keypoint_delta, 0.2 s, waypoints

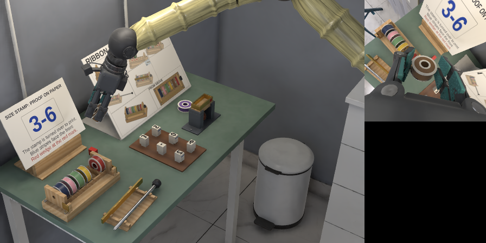R -249 917 1354, -41 91 1, 2 0 100, 55. Camera 1153, 0 58 81, 100 0 0

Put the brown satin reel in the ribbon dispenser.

R480494492534509497517509487
